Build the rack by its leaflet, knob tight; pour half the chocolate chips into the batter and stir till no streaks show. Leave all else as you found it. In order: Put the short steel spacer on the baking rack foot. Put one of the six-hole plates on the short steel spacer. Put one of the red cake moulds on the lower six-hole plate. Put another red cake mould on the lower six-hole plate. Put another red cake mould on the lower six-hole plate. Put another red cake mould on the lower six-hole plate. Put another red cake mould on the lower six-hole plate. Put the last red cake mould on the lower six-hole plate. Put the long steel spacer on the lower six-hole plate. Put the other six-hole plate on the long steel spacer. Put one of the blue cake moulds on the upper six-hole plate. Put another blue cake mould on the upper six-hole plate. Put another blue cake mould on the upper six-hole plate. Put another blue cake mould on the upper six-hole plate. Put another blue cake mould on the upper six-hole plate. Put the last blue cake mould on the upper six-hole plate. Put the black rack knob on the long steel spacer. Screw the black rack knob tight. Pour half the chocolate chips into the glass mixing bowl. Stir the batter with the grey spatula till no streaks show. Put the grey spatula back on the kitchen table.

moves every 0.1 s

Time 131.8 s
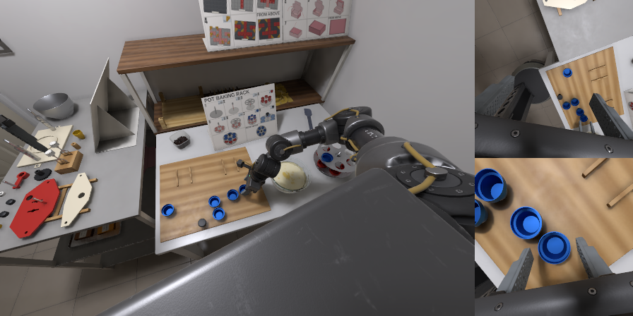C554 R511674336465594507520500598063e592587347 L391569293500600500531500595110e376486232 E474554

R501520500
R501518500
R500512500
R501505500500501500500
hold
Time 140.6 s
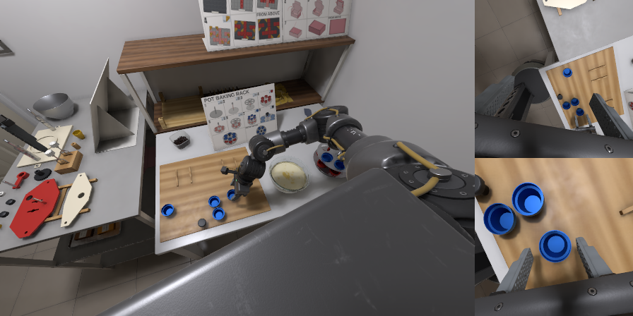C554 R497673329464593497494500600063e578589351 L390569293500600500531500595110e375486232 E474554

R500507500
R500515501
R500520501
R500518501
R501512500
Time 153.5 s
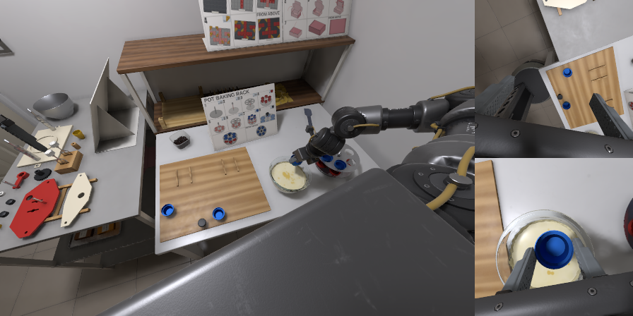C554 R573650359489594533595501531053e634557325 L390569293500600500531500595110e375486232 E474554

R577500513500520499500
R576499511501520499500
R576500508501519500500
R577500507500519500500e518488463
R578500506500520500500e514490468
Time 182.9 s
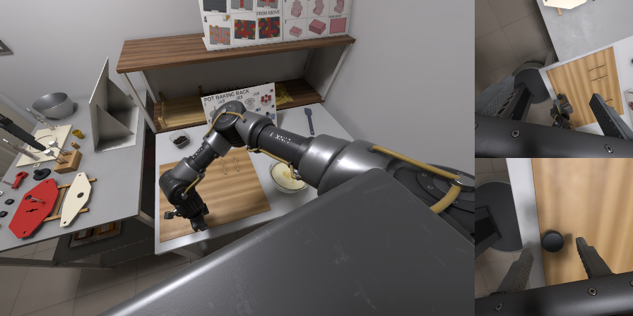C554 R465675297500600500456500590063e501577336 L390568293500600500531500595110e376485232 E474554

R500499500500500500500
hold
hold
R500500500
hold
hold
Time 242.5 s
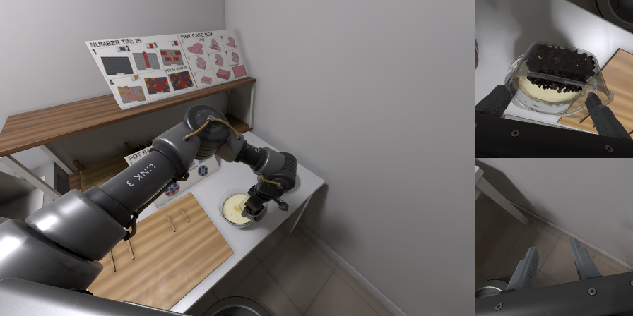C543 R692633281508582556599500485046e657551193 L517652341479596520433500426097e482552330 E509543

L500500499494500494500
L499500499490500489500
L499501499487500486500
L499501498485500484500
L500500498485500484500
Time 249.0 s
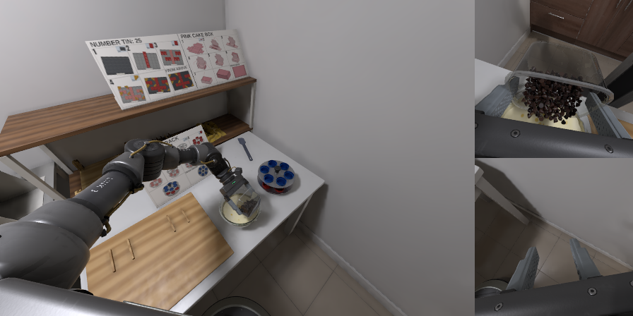C543 R692633281508583556599500485046e657551192 L515653343563553444433500425097e435580336 E509543

L501501498504500505500
L503502498508500509500
L502502498508500509500
L501501499506500506500
hold
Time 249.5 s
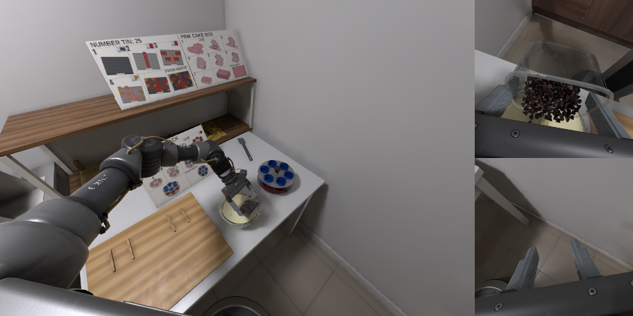C543 R692633281508582556599500485046e657551193 L516654342557565450434500425097e434577337 E509543

hold
hold
hold
hold
hold
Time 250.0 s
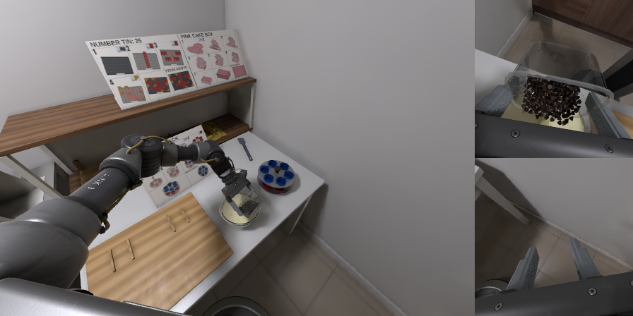C543 R692633281508582556599500485046e657551193 L516654342557565450434500425097e434576337 E509543

hold
hold
hold
hold
hold
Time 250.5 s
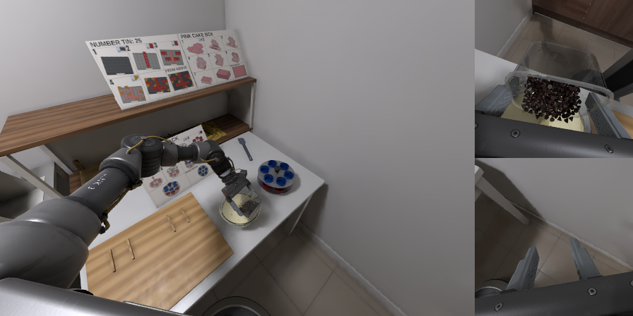C543 R692633281508582556599500485046e657551193 L516654342557565450433500425097e434576337 E509543

hold
hold
hold
hold
hold
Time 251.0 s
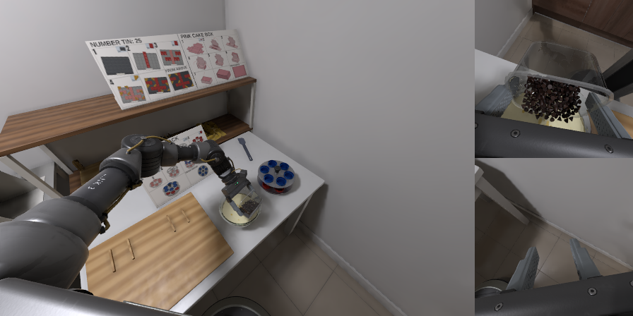C543 R692633281508582556599500485046e657551193 L516654342557565450433500425097e434576337 E509543

hold
hold
hold
hold
hold
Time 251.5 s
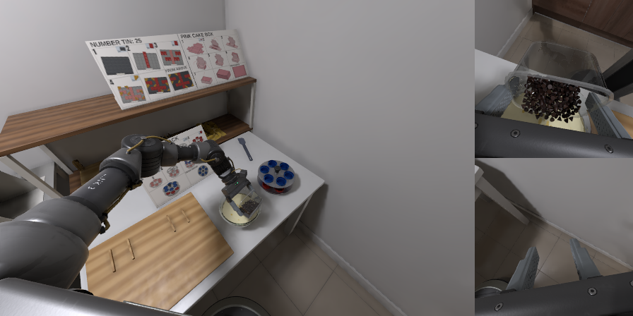C543 R692633281508582556599500485046e657551193 L516654342557565450433500425097e434576337 E509543

hold
hold
hold
hold
hold
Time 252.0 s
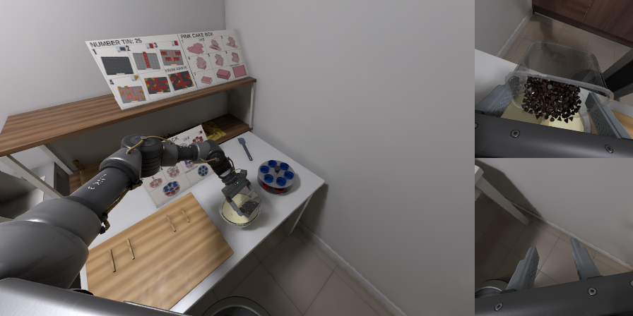C543 R692633281508582556599500485046e657551193 L516654342557565450433500425097e434576337 E509543

hold
hold
hold
hold
hold
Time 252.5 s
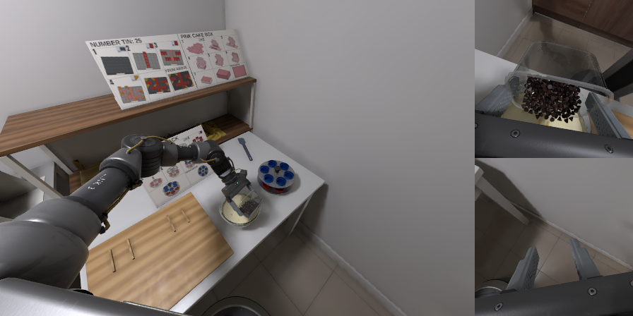C543 R692633281508582556599500485046e657551193 L516654342557565450433500425097e434576337 E509543

L499499500496500496500
L498498501493500492500
L497497502490500490500
L497497503492500491500
L499499501497500497500
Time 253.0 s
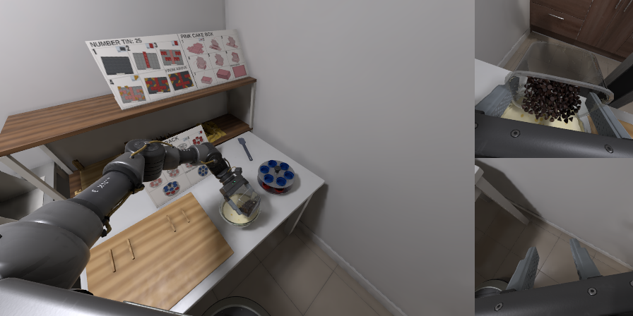C543 R692633281508583556599500485046e657551193 L515653343564552443433500425097e435580336 E509543

L501501498504500504500
L503502497509500509500
L502502498509500510500
L501502499506500507500
hold
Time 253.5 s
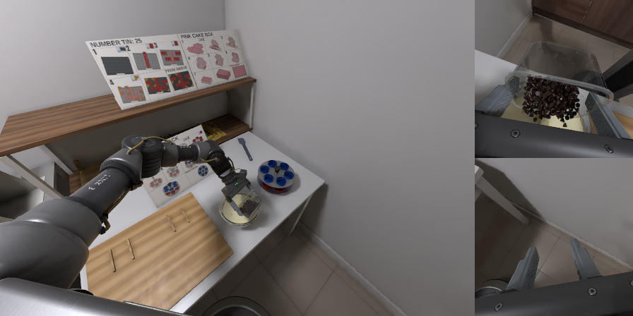C543 R692633281508582556599500485046e657551193 L516654342557565450434500425097e434577337 E509543

hold
hold
hold
hold
hold
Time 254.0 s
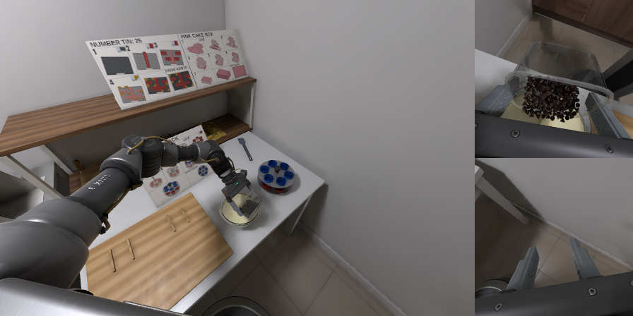C543 R692633281508582556599500485046e657551193 L516654342557565450433500425097e434577337 E509543

hold
hold
hold
hold
hold
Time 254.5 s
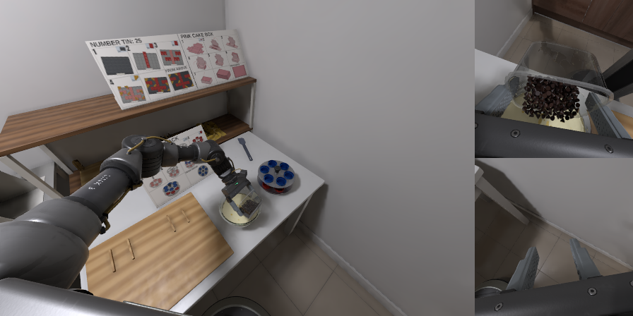C543 R692633281508582556599500485046e657551193 L516654342557565450433500425097e434577337 E509543

hold
hold
hold
hold
hold
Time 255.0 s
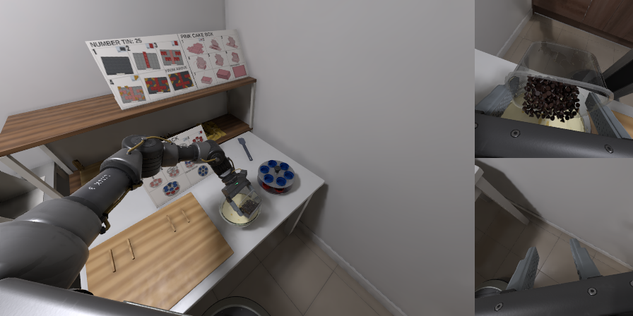C543 R692633281508582556599500485046e657551193 L516655342557565450433500425097e434577337 E509543

hold
hold
hold
L498498501496500496500
L497496502492500491500
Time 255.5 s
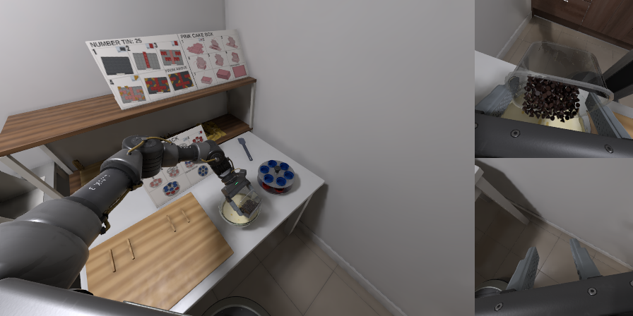C543 R692633281508582556599500485046e657551193 L515654343558562448433500425097e434577337 E509543

L496496503489500488500
L497497503490500489500
L499499500497500497500
L502501498505500505500
L504502497510500511500
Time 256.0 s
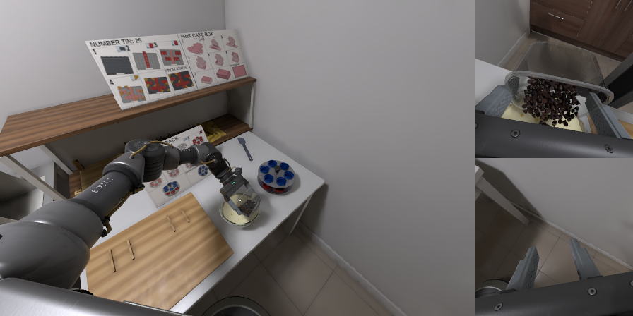C543 R692633281508583556599500485046e657551192 L515654343562555444433500425097e435580336 E509543

L503503497511500511500e496484505
L501502498508500508500
hold
hold
hold
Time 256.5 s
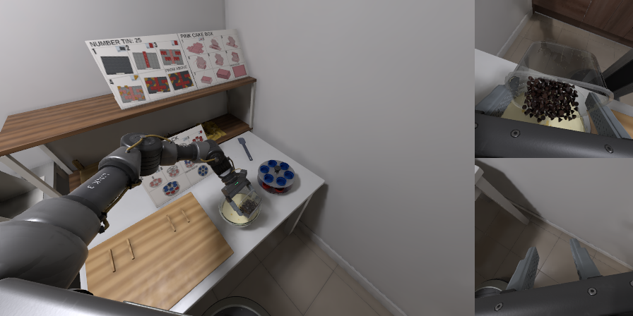C543 R692633281508583556599500485046e657551192 L515654342556566450433500425097e434575337 E509543

hold
hold
hold
hold
L500500500
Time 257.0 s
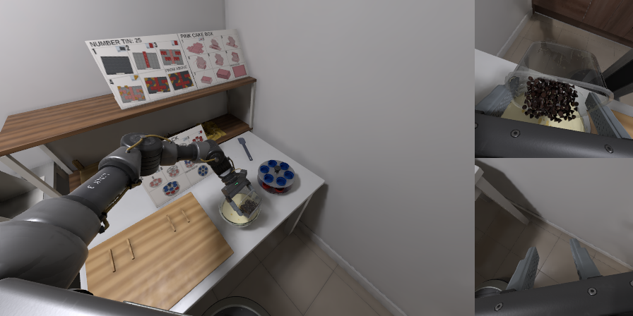C543 R692633281508582556599500485046e657551193 L515654342556566450433500425097e434575337 E509543

hold
L500500500501500501500
L501499499504500504500
L502499498507500509500
L503498497511500513500
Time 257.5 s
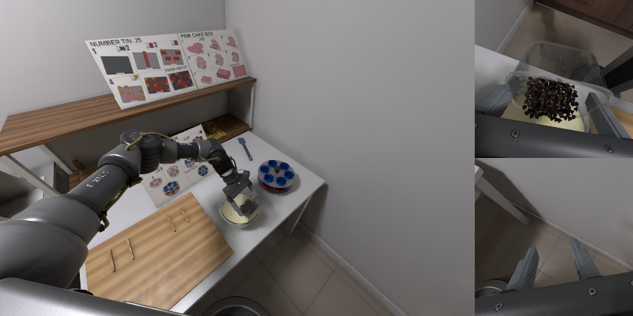C543 R692633281508583556599500485046e657551192 L516654342551573454433500425097e435573338 E509543

L502498497513500515500
L502497498514501515500
L502497498514501516500
L502497498514500516500
L502497499515500516500
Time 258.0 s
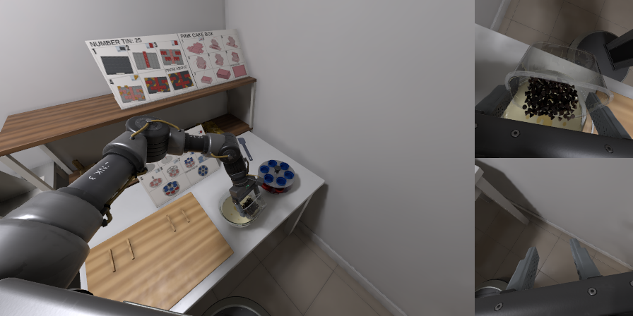C543 R692633281508583556599500485046e657551192 L517653341529592473433500425097e442564340 E509543

L501498499515500516500
L500498499514500516500
L500499499514500516500
L500499500514500516500
L500500500514500516500
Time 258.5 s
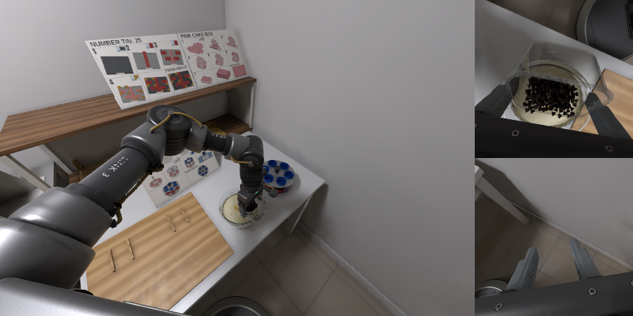C543 R692633281508583556599500485046e657551193 L517652341504600496433500425097e459556338 E509543

L499499501514500515500
L498499501515500516500e547490486
L498499501515500516500
L499500501514500516500
L495501501513501515500
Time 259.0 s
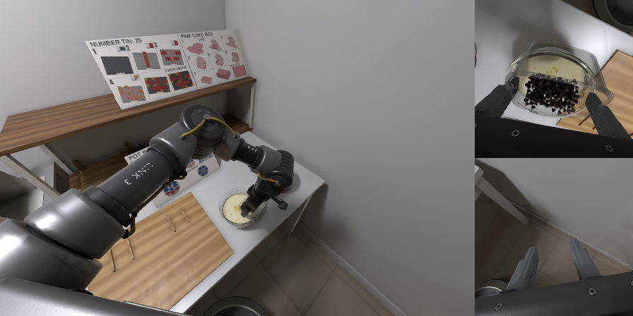C543 R692633281508582556599500485046e657551193 L517652341478595520433500425097e480553331 E509543

L487500502512503513500
L473498504510505510500
L456495506506508505500e484482508
L443493507502511502500e465472517
L437491507501512501500
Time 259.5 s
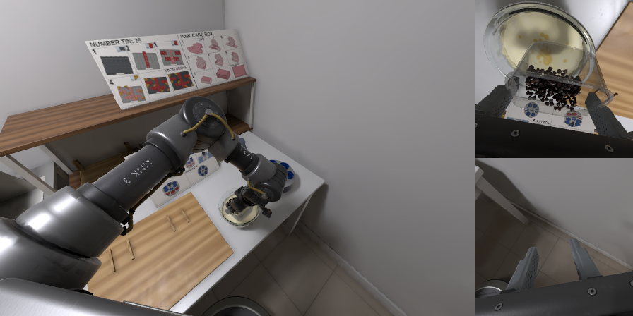C543 R692633281508583556599500485046e657551193 L499651344471589535424501435097e480548331 E509543

L439491506500512501500
L441491506501511501500
L441492506501511501500
L441492506501512501500
L439493507501512502500
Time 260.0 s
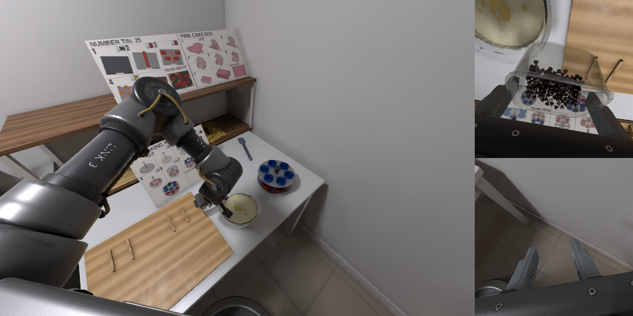C543 R692633281508582556599500485046e656551193 L470646346477588541413501451097e454541338 E509543

L439494507501512501500
L440497506501512501500
L441499506501512501500e408511493
L440501506502512501500e395520482
L439503506502512501500e385531467
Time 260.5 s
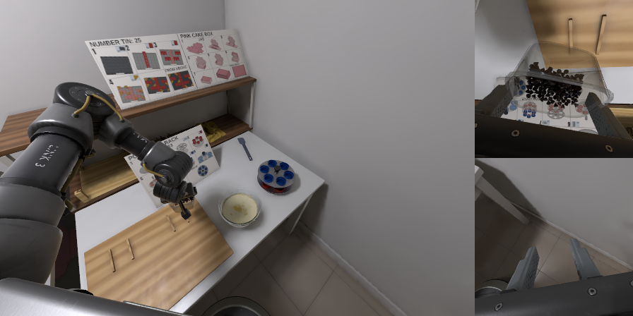C543 R692633281508582556599500485046e656551192 L441646349485587547405500470097e414543337 E509543

L439505506502512500500e383533450
L438507506502512500500e388530433
L439509506502512500500
L441510506502512500500
L443512506502512500500
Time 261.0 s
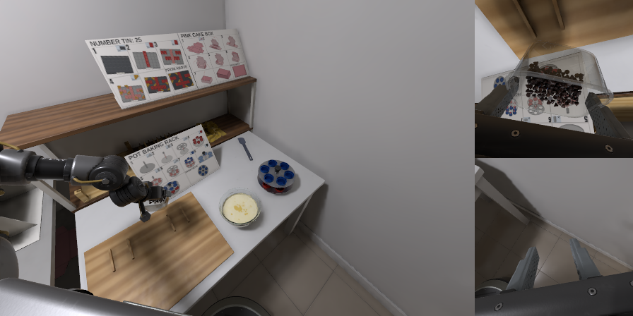C543 R692632281508582556599500485046e657551193 L412650352494586550401499489097e367555307 E509543

L443514507502512499500
L443516507502512499500
L443518507502512499500
L444520506502512499500
L445521506502512499500
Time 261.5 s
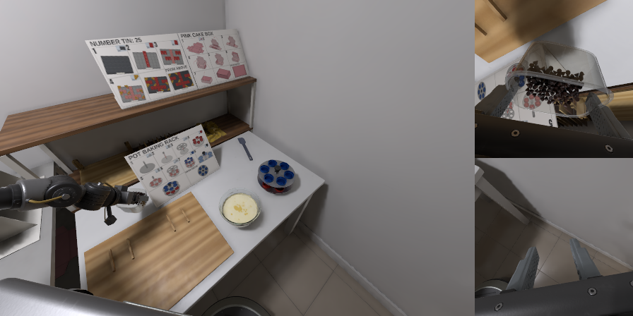C543 R692633281508582556599500485046e657551193 L385659355504585553400500508097e352559281 E509543

L446521506502511500500
L445521506502511500500
L445521506502511500500
L444521506502512500500
L447522505502511500500
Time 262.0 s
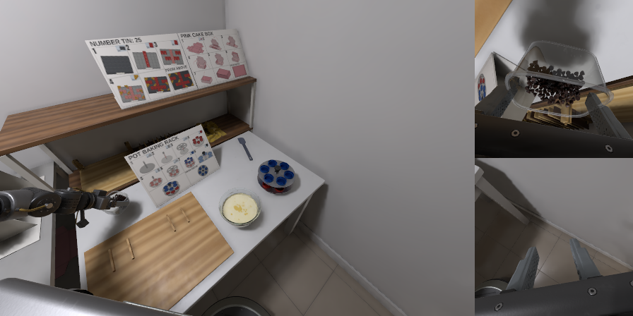C543 R692633281508582556599500485046e657551193 L358669357515583553404500527097e351562278 E509543

L451522505502510500500
L463525503501507500500
L480528502
L494527500500501501500
L500521500
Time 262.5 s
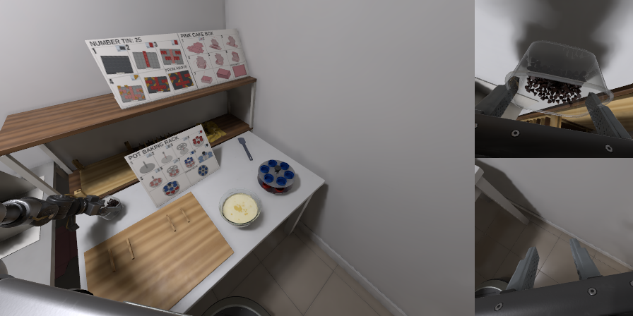C543 R692633281508583556599500485046e657551192 L345681358520583552407500536097e357574286 E509543

L500512500
L500505500
hold
hold
L500500500
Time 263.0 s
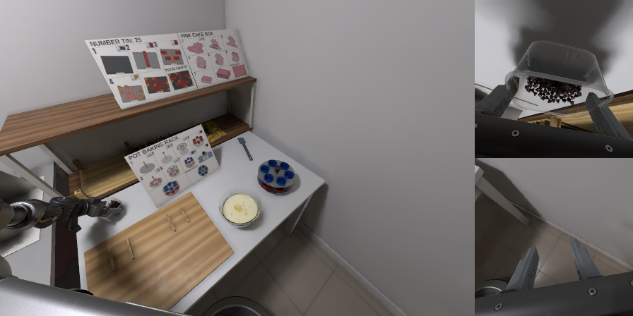C543 R692633281508582556599500485046e657551192 L345684358519583553407499536097e358577288 E509543

hold
hold
R500500500500500500496 L500500500500500499513
hold
hold
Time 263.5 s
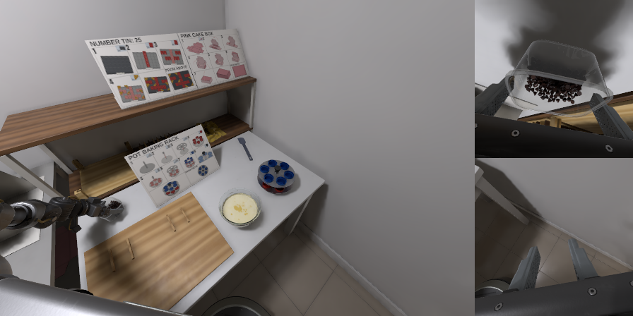C543 R692633281508582556599500485042e657551192 L345684359520583553407500536110e358578288 E509543

hold
L500495500
L500484500
L502470499500501501500
L507459498500503501500
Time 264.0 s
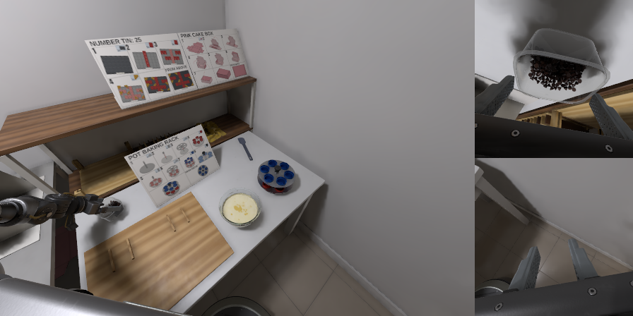C543 R692633281508583556599500485042e657551192 L346676358520583553407499536110e356572285 E509543

L517458495499507501500
L530470493498513502500
R496500501500498500500 L542485490496518504500
R487502505500495500500 L548493489496521505500
R474504509499490500500 L548495489496521505500
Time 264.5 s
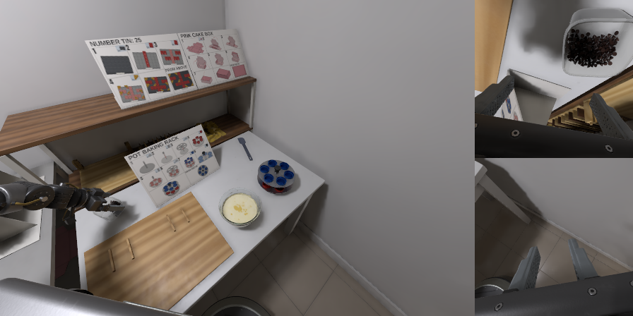C543 R689633282506582556599500489042e657551192 L362665354527586543419496558110e351561279 E509543

R461506513499485500500 L548494489496521504500
R452507516499481500500 L549494488495521504500
R448507518499479500500 L548494488496521504500
R448507518498479500500 L548494489496521505500
R447508517498479500500 L547494489496521505500
